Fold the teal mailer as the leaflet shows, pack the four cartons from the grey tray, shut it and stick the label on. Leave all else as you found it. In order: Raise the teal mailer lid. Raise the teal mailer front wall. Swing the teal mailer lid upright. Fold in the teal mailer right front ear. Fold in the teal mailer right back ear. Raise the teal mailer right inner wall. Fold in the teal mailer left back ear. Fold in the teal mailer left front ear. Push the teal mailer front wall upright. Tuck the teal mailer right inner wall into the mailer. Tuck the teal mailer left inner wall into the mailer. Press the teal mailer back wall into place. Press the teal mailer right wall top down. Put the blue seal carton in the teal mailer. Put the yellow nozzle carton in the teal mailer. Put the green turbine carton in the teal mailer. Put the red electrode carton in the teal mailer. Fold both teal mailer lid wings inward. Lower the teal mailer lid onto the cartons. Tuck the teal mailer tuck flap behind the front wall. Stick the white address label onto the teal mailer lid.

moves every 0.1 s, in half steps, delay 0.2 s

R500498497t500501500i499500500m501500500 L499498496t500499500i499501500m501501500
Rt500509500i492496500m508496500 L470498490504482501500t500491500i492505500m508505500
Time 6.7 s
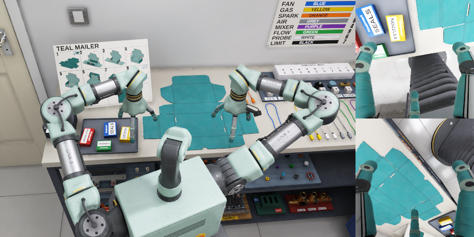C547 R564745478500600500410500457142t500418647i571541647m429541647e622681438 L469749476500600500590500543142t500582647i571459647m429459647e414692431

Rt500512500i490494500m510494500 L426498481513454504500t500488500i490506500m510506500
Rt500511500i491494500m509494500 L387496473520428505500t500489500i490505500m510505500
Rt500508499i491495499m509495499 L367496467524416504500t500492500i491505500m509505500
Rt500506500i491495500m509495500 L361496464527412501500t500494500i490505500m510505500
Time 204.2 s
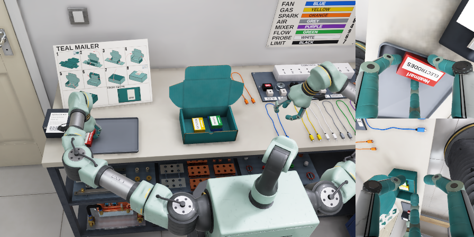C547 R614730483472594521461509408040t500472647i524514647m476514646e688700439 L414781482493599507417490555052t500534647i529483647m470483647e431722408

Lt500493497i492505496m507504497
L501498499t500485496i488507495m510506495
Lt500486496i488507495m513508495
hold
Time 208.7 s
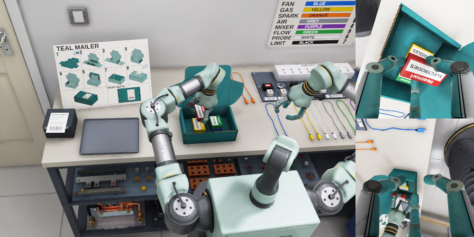C547 R615730483472594521461509408040t500472647i524514647m476514646e688700439 L537760502492599506408490539045t500532646i523486646m471484646e488712454

L499498496
L497502497
L497524503
L496548510
L496568510
L497572506
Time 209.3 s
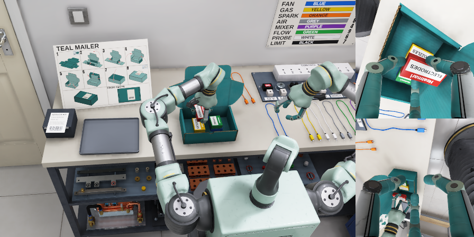C547 R615730483472594521461509408040t500472647i524514647m476514646e688700439 L537761503492599506408490539045t500532646i523486646m471484646e488712454

Re497500503 L497562500e504552504
L497546497e503542503
L499526496e503526503
Le503512500
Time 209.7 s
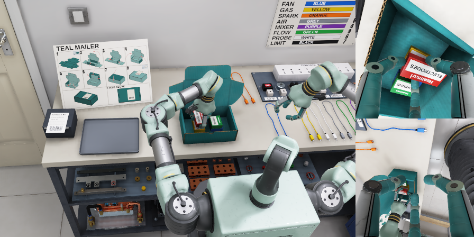C547 R615730483472594521461509408040t500472647i524514647m476514646e688700439 L536772504492599506408490539045t500532646i523486646m471484646e488720455

hold
hold
hold
Lt500494498i497501499m507506497
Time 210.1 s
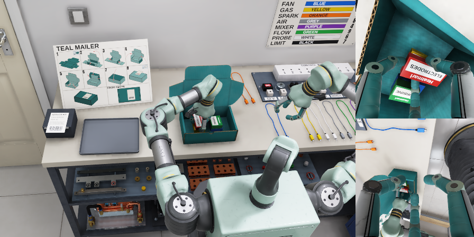C547 R615730483472594521461509408040t500472647i524514647m476514646e688700439 L536776504492599506408490539046t500532646i524486646m471484646e488724454

Lt500499500i499500500m501500500
Lt500502500i501499500m499499500
Lt500503500i503499500m498499500
Lt500504500i504498500m497499500
Lt500506500i509495500m495497500
Lm496498500
Lt500503500m499499500
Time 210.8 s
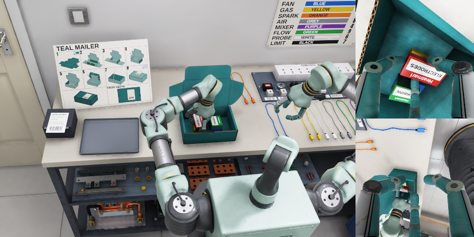C547 R615730483472594521461509408040t500472647i524514647m476514646e688700439 L536776504492599506408490539052t500535646i526485646m468482647e488724454

hold
hold
Li501500500
hold
hold
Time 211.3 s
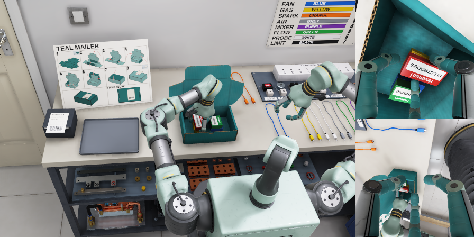C547 R615730483472594521461509408040t500472647i524514647m476514646e688700439 L536776504492599506408490539063t500539646i534481646m466481647e488724454

hold
L499480496
L499446493
L497414489
L493396482
L470402465
L436420443
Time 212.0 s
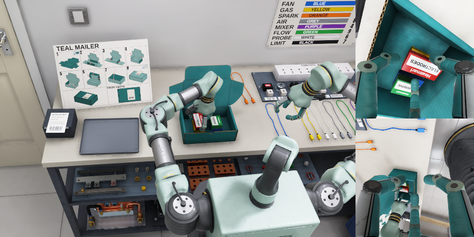C547 R615730483472594521461509408040t500472647i524514647m476514646e688700439 L536770504492599506408490539063t500539646i534481646m466481647e488719454

L403436425500504497500
L385442415504514493500
L379436415508526489500e359490418
L379426418514536483500
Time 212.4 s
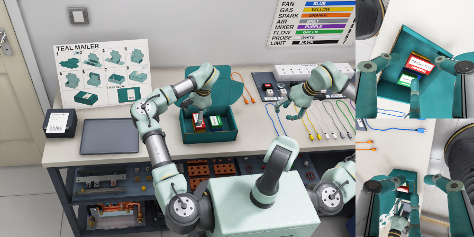C547 R615730483471593521461509408040t500472647i524514647m476514646e688700439 L528755496492599507409490539063t500539646i534481646m466481647e478709450

L380418422518544481500
L382414426522550480500
L383412428525552480500
L383410428528552480500
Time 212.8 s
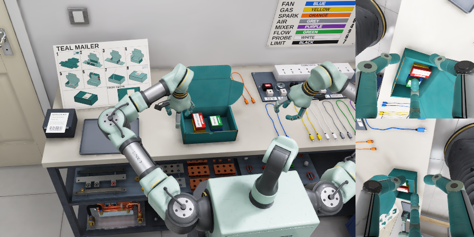C547 R615730483472594521462509408040t500472647i524514647m476514646e688700439 L508744483502599515416494555063t500539646i534481646m466481647e454708434

L405424440524542484500
L440452461
L476480482506512497500
hold
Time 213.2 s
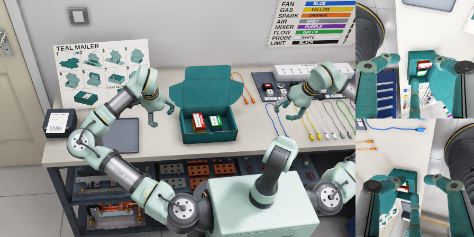C547 R614730483472594521461509408040t500472647i524514647m476514646e688700439 L490730472520594526435492575063t500539646i534481646m466481647e436707412

hold
hold
B501501500
B505506497
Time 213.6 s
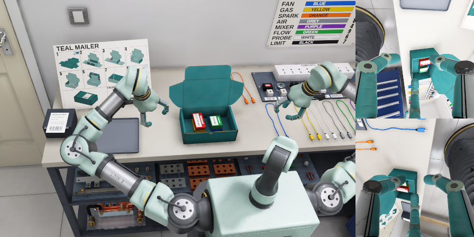C547 R615730483472594521461509408040t500472647i524514647m476514646e688700439 L487727470522594528439491579063t500539646i534481646m466481647e433708409

L499498499 B512513492
B515516490
B511511493
hold
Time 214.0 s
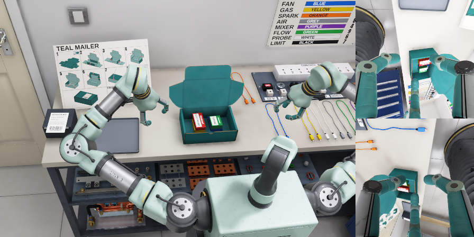C547 R614729484471593522460509409040t500472647i524514647m476514646e686700440 L486727472522594528440491579063t500539646i534481646m466481647e431708412

hold
hold
hold
hold
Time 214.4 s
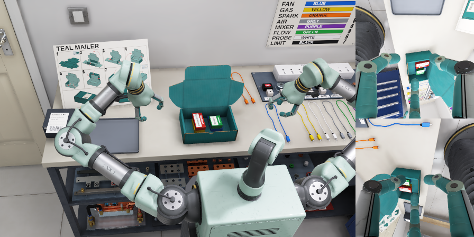C547 R610730487473594522459509409040t500472647i524514647m476514646e684700440 L482728477523594527440492580063t500539646i534481646m466481647e428707416

hold
hold
hold
hold
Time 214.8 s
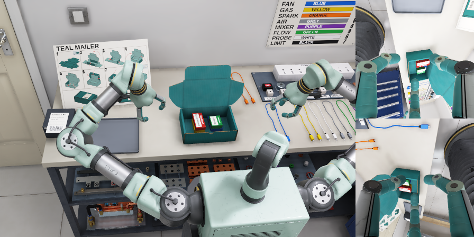C547 R611730487472594522459509409040t500472647i524514647m476514646e684700440 L483728476523594527440491580063t500539646i534481646m466481647e429708416

hold
hold
hold
R500498497 L500498497
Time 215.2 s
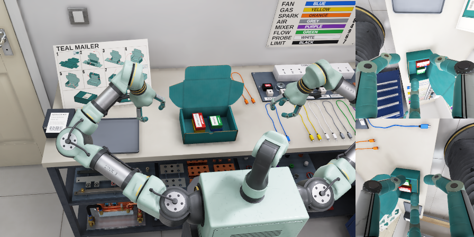C547 R611730486472594522459509409040t500472647i524514647m476514646e684700440 L483727476523594527440491580063t500539646i534481646m466481647e428708416

R501498490 L501498490 B503500500
R501498484 L501498484 B506500500
R501498484 L501498484 B507500500
R501498487 L503498489 B505500500
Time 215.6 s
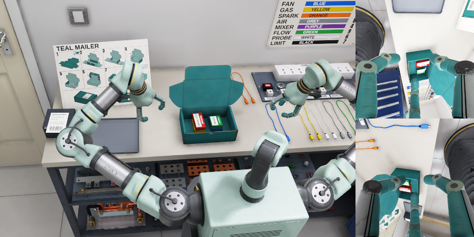C547 R611730486472594522459509409040t500472647i524514647m476514646e684700441 L483727476523594527440491580063t500539646i534481646m466481647e428708416

L501496490
hold
hold
hold
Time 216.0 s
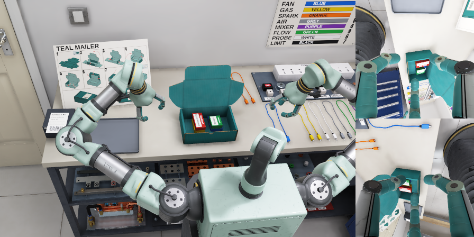C547 R611730487472594522459509409040t500472647i524514647m476514646e684700442 L483728477523594527440492580063t500539646i534481646m466481647e428708417

L500500500
hold
hold
hold
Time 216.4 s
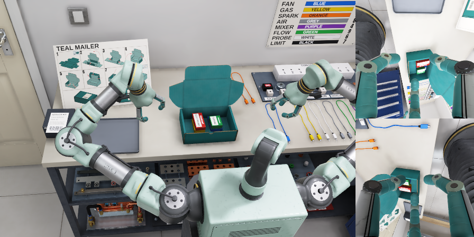C547 R611730486472594522459509409040t500472647i524514647m476514646e684700442 L483727476523594527440491580063t500539646i534481646m466481647e427708417

R483496523503476494500 L513498524501522507500t500499500i499500500m502501500
R467496551506454489500 L525498552502546513500t500490500i491505500m509505500
R453498574507436484500 L535500576503564517500t500496499i495503499m505503499
R450500582507430484500 L536504583503568517500t500485495i481511493m519511493
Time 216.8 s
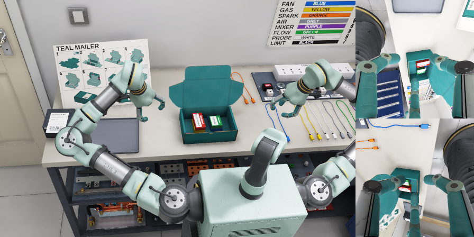C547 R611729487472594522462510408040t500472647i524514647m476514646e684700442 L484727477523594527442491581062t500539646i534481646m466481647e428708418

R448498581507428484500 L536504583504570516500t500496500i496502500m504502500
R448498578507426487500 L536500580504570513500t500498502
R447496577507426487500 L536500580504572513500t500501503i504498504
R447498580507426490500 L536500580504572510500t500491497i488507495m513507495
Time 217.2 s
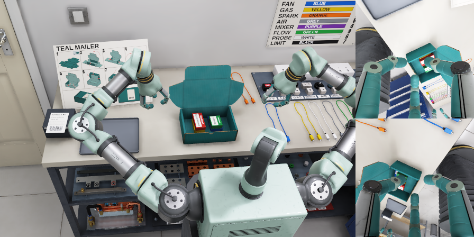C547 R603730500474595514500514401040t500472647i524514647m476514646e672696453 L489728490523596519478486596033t500527644i521488643m480489643e437703429

R446498581506426491500 L538502582504572510500t500499500i499500500m501500500
R448498581507426493500 L536502583506572508500i502499501m498499501
R447498580506426494500 L538502582504572507500
R450496577507428496500 L535502579506570506500
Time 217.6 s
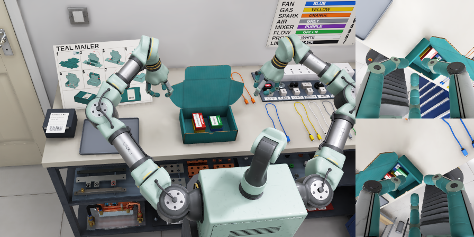C547 R594730514475597505542516411040t500472647i524514647m476514646e656691462 L495729504523597511519485597026t500524645i517490644m483490644e449697440

R455496565506436497500 L530500566504562504500
R464496554504448499500 L525500555503550503500
R471496544503456500500 L520498545504542501500
R475496537503462500500 L519498535503536500500
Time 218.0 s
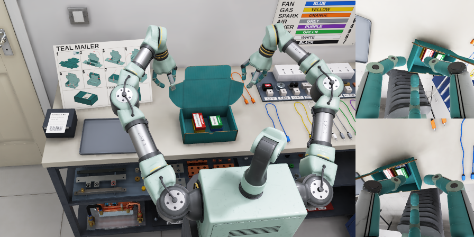C547 R586730527477597498575516436040t500472647i524514647m476514646e635689469 L501730517522597503556485581039t500528647i524486647m476486646e467693451

R482496521504474501500 L513498521503524500500
L507498510
R499498499503496500500
L503498494501502501500
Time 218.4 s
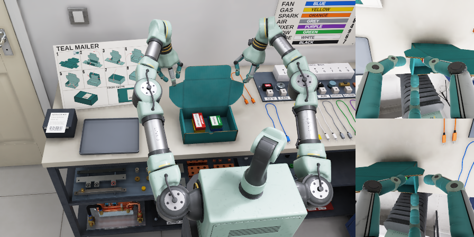C547 R581730534478597494587517454040t500472647i524514647m476514646e616690473 L504730525523597499572484567039t500528647i524486647m476486646e484692457

hold
hold
hold
L500500492
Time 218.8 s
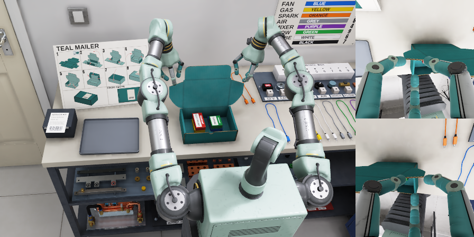C547 R581730535478597494588517456040t500472647i524514647m476514646e615690473 L505730526522598499574484565039t500528647i524486647m476486646e487692458

R500504492 L503506491
R494524492497502500500 L507526493497498500500
R491548492496502499500 L513548496494498500500
R486566492 L516566496
